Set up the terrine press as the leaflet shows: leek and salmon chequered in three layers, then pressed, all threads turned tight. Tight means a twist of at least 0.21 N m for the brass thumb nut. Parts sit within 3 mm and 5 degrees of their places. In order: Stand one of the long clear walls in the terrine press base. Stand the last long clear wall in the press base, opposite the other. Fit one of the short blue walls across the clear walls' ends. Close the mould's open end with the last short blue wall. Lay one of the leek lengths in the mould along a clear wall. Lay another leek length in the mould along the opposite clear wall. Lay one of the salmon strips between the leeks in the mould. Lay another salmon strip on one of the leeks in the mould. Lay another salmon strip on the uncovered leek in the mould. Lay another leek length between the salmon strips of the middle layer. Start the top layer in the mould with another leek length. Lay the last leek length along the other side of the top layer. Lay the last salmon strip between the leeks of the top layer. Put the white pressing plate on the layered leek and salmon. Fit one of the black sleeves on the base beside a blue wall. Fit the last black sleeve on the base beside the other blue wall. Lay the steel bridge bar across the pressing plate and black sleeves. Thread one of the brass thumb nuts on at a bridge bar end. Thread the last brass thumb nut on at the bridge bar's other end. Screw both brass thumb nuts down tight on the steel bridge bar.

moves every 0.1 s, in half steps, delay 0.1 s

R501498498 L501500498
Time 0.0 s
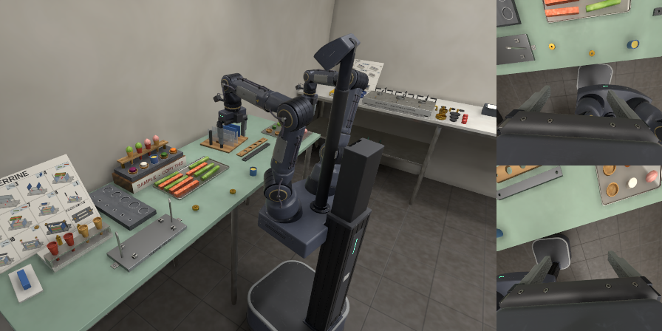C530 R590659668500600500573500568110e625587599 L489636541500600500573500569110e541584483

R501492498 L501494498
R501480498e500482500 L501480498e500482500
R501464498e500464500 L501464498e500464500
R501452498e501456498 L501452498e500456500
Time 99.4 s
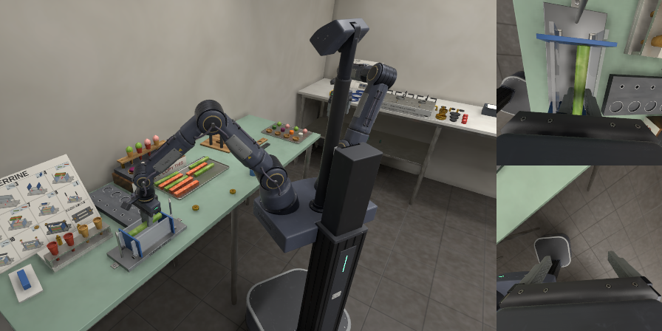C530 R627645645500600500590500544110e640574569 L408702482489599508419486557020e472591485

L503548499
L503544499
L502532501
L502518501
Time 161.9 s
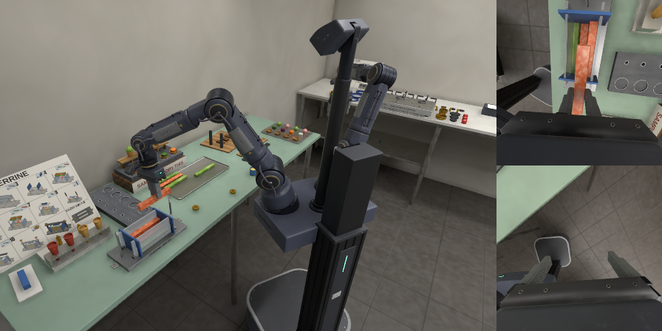C530 R627645645500600500590500544110e640574569 L416679490511599493419513557020e478584493

L492558441498500499500
L496554469
L498536487
L502516494
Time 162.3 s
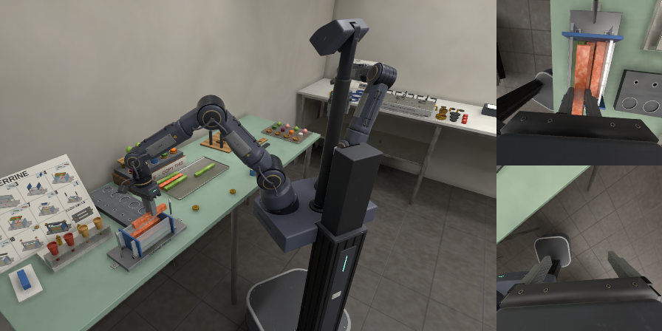C530 R627645645500600500590500544110e640574569 L414690482512599492419514557020e473589492

hold
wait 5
L502498501
hold
hold
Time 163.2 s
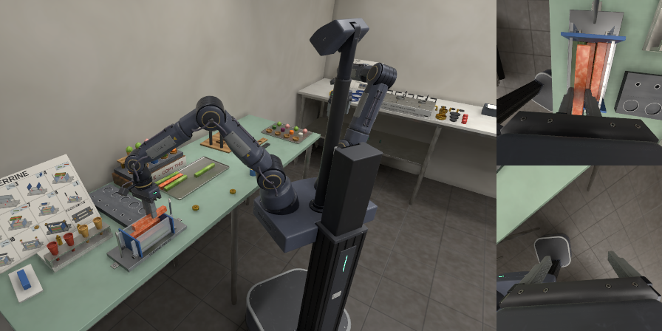C530 R627645645500600500590500544110e640574569 L414690482511599492419514557020e473589492

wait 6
L497500491505500497500
L493504483508500494500
L494508485506500496500
L498512493503500499500
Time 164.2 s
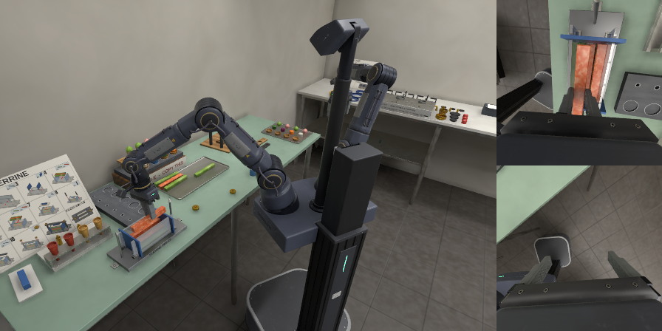C530 R627645645500600500590500544110e640574569 L413691480514599496419514558020e470591490

L499510496
L499508496
L501508498497500501500
L503514499494500504500
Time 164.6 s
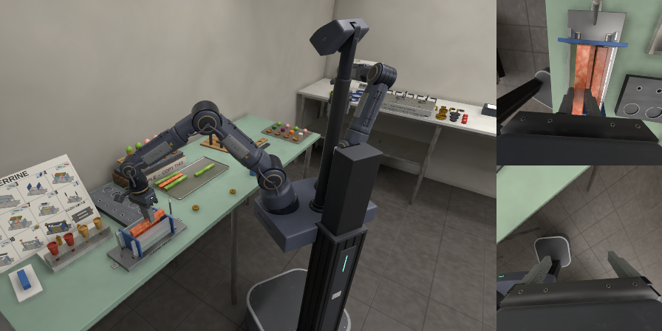C530 R627645645500600500590500544110e640574569 L413694479514599496419514558020e469593490

L503526499494500504500
L503538499495500503500
L502544501
L504544501499502502500
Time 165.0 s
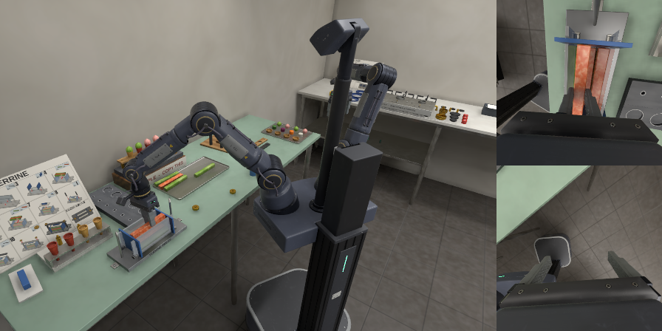C530 R627645645500600500590500544110e640574569 L413701479512599492419515557020e466595491

L503530499
L503518499
hold
hold
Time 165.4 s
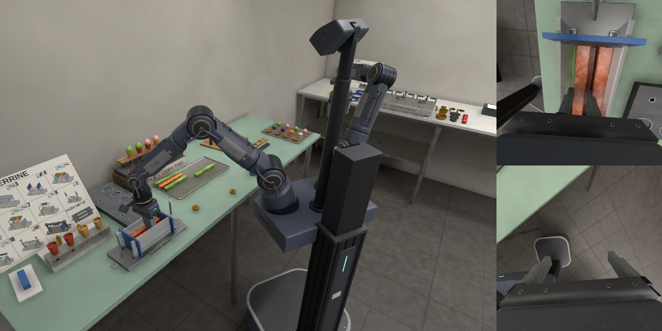C530 R627645645500600500590500544110e640574569 L413707479511599492420514558020e464597491

hold
L503498499500500500510
L503498499500500500504
hold
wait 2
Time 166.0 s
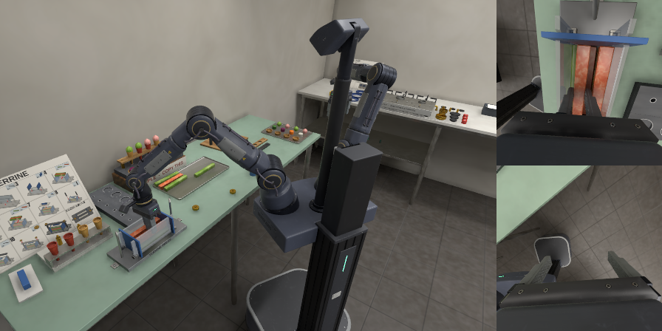C530 R627645645500600500590500544110e640574569 L413707479511599492420514558024e464597491

hold
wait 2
L501488498
L501474498
L500458500504498506500
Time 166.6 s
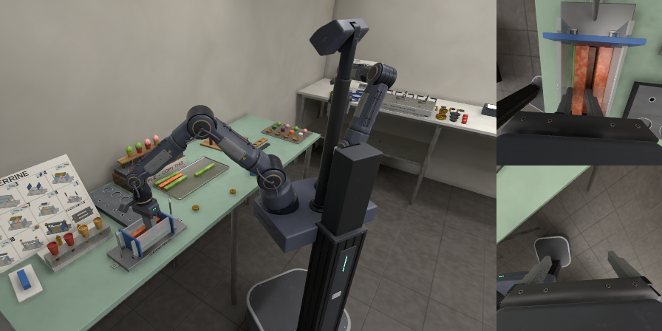C530 R627645645500600500590500544110e640574569 L413705479511599492420514558024e465596491

L501448498510498514500
L504454493511500516500
L504466489510500514500
L506482483506500508500
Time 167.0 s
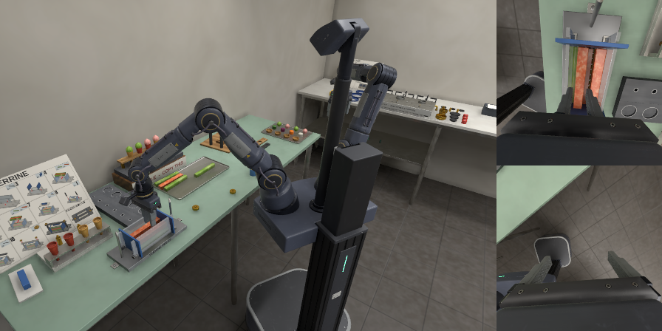C530 R627645645500600500590500544110e640574569 L413695478501600499418501558024e473589489

L505494478503500503523
L505498485
hold
hold
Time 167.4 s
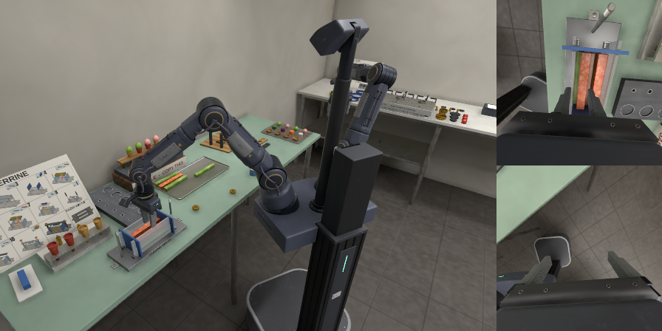C530 R627645645500600500590500544110e640574569 L413695475500600501418499558045e474588488

hold
hold
L503502499
L503512499e496506492
L503522499e491510491
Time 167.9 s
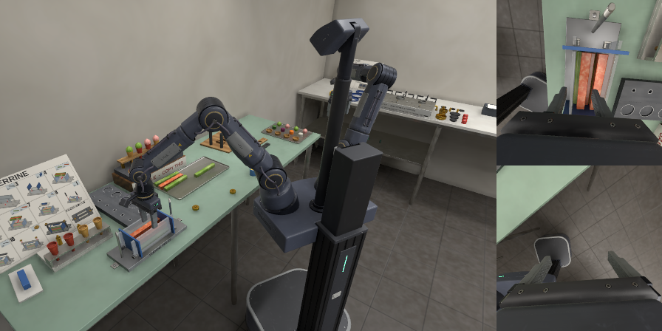C530 R627645645500600500590500544110e640574569 L413695475500600500418500558047e474589487

L501538498
L500546500
L503544499
L503536499
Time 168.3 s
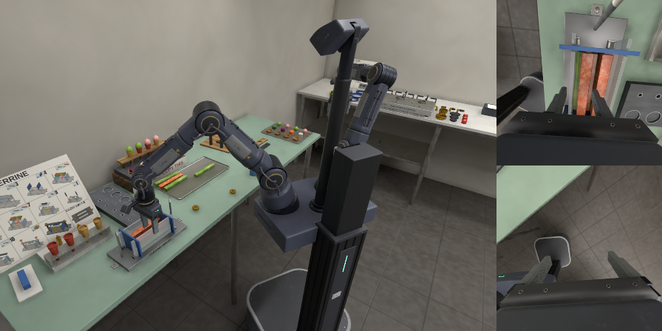C530 R627645645500600500590500544110e640574569 L413704475500600501418500558047e469593486

L501526498
L503520499
L503510499
hold
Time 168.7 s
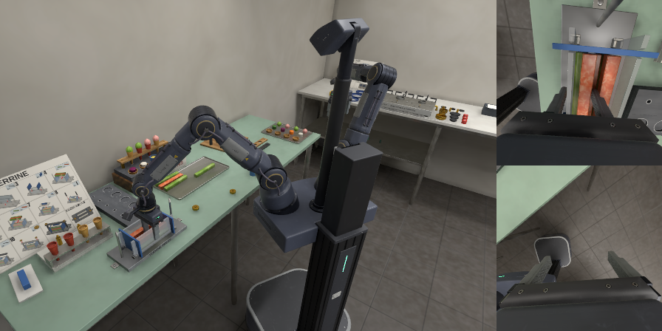C530 R627645645500600500590500544110e640574569 L413709475500600500418500558047e467595486

hold
L508498494
L516498491
L516498489
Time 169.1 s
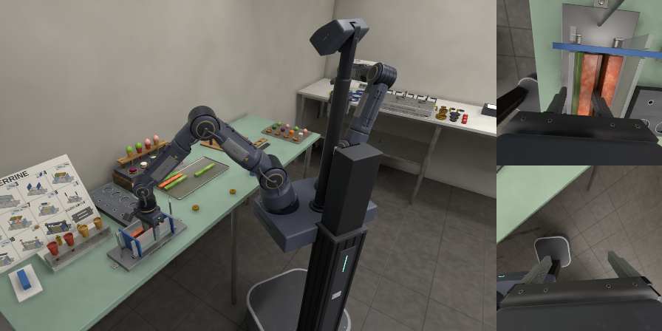C530 R627645645500600500590500544110e640574569 L414710474500600500418500558047e468595485

L511498491
L508500496
hold
L500498500
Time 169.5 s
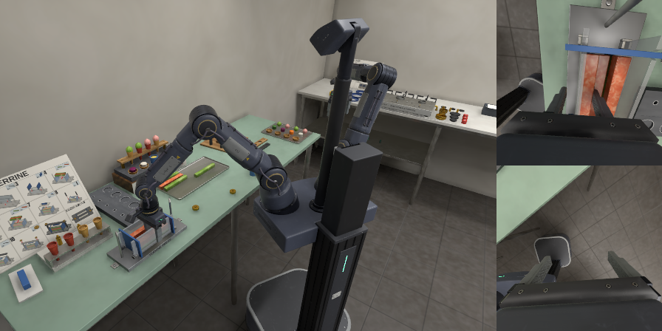C530 R627645645500600500590500544110e640574569 L416710473500600500418500558047e469594485

L497496501
hold
L500498500
hold
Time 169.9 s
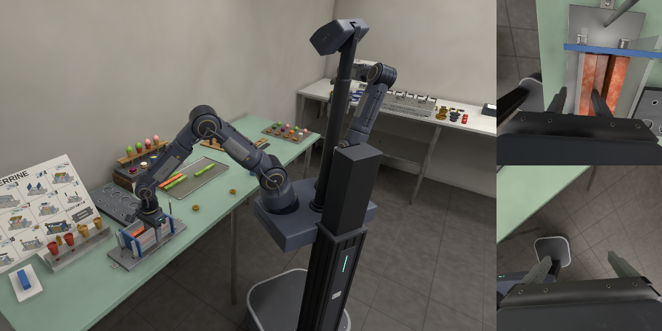C530 R627645645500600500590500544110e640574569 L416710473500600500418500558047e468594485

hold
L502484501
L502466501
L502440501
L503420505
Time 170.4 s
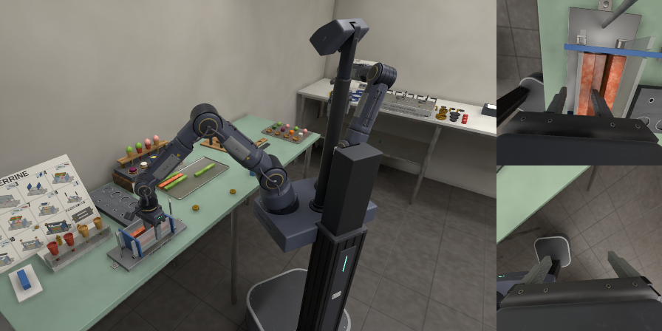C530 R627645645500600500590500544110e640574569 L416705474500600500418500558047e472591486

L509414530
L517426556
L522438579
L525452590500500500482
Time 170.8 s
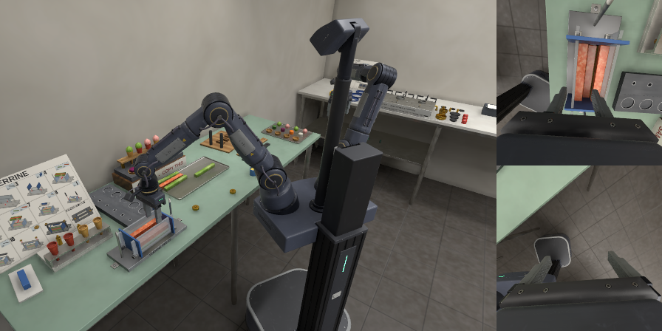C530 R627645645500600500590500544110e640574569 L418688482500600500418499558047e482582491

L527464597
L528474600
L527486602
L527496602
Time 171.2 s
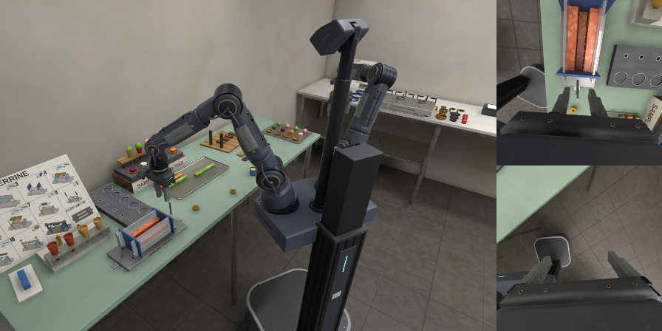C530 R627645645500600500590500544110e640574569 L424681504499600500418499557029e488578494

L527506602
L528512600
L527514604e477512513
L525516601
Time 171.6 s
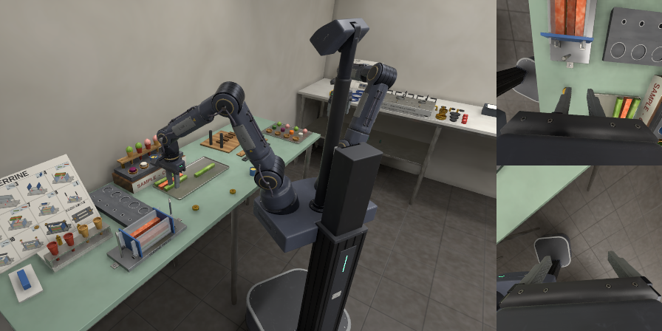C530 R627645645500600500590500544110e640574569 L429682524499600500418499557029e487579496

L527516597501498498500
L528516600
L528516600
L527516602
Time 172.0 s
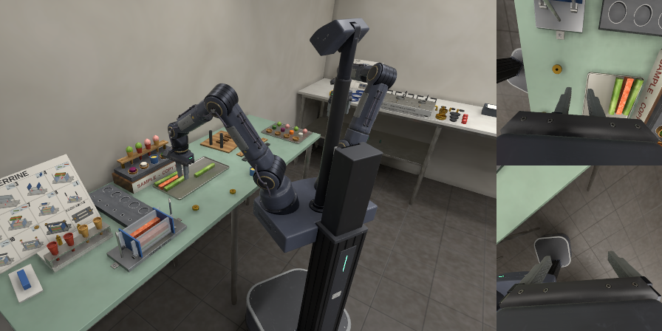C530 R627645645500600500590500544110e640574569 L435687549500600500418500557029e478583504

L528516600
L527516597
L528516600
L528516600
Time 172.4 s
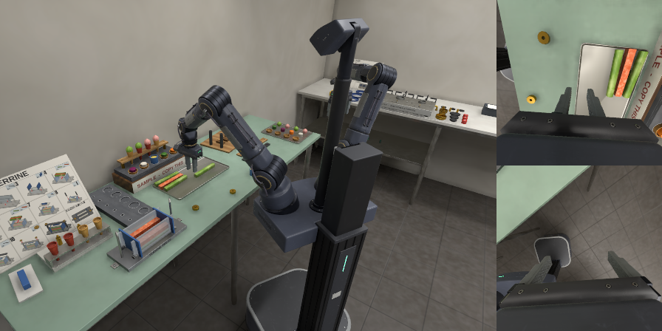C530 R627645645500600500590500544110e640574569 L441690571500600500418500557029e473589517

L528516600e480536567
L525516601e484538568
L526516599e491540573
L527516597e498540575
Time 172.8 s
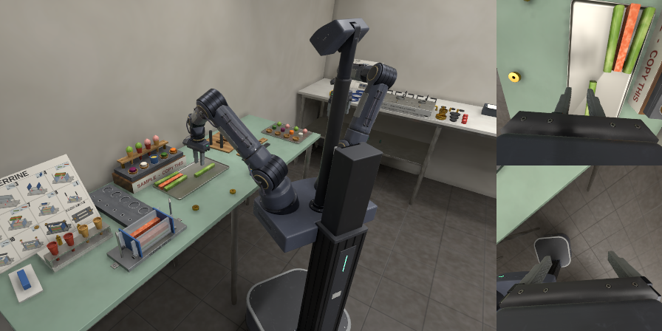C530 R627645645500600500590500544110e640574569 L446694594500600500418500557029e469597533

L525516595e503542575
L523514583e506540565
L516508558e506532546
L510504533
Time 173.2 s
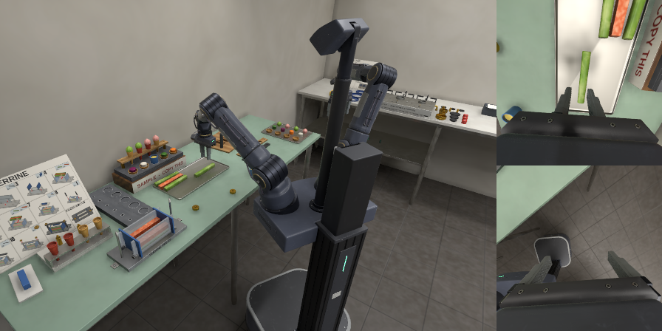C530 R627645645500600500590500544110e640574568 L452698614500600500418500557029e471605547

L504502514
L503500505
hold
hold
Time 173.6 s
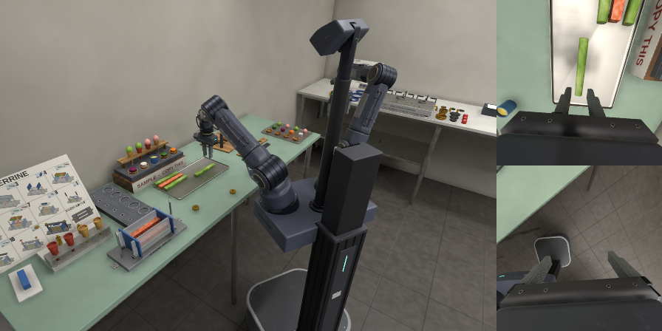C530 R627645645500600500590500544110e640574568 L453698617500600500418500557029e471606549

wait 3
L499498497
hold
L499500496
hold
L499498497
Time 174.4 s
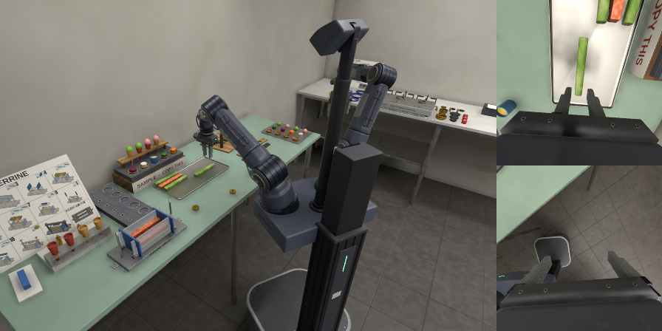C530 R627645645500600500590500544110e640574568 L452698617500600500418500557029e471606548

L499500497
L497512495
L495526490
L491546484
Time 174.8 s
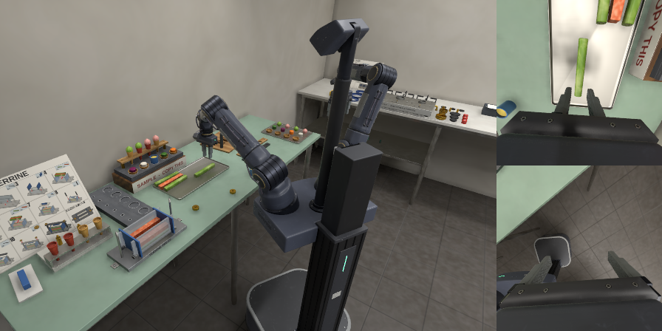C530 R627645645500600500590500544110e640574568 L452700617500600500418500557029e470607548

L488562479
L491558484
L494544492
L499530496
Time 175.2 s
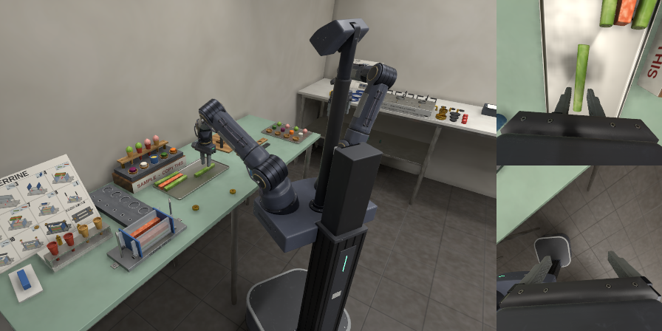C530 R627645645500600500590500544110e640574568 L449712614500600500418500557029e468612550

L501518496
L501508498
hold
hold
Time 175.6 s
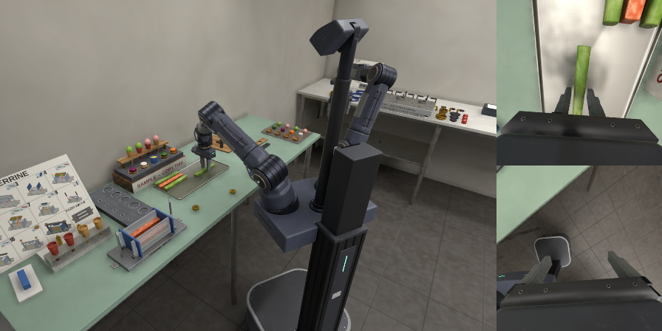C530 R627645645500600500590500544110e640574568 L449716613500600500418500557029e467614551

L503498499500500500471
hold
L501498498
hold
hold
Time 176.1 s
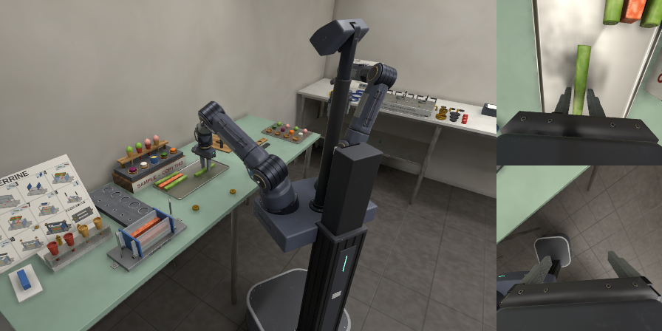C530 R627645645500600500590500544110e640574568 L450716613500600500418500557029e467614551

hold
hold
hold
L501484498
L501466498e501486490
